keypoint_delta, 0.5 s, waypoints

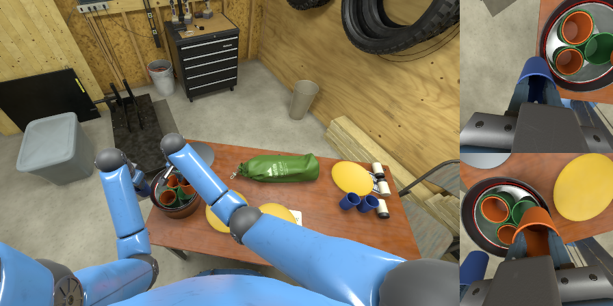R -170 699 374, 1 100 0, 95 -1 -32, 37. L -352 696 347, -5 99 14, 97 8 -25, 26. Base. Head 0 54. Camera 927, 0 81 59, 100 0 0

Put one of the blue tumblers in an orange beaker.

R504498498494500502503501499 L504498498503500499495499502 B511521507
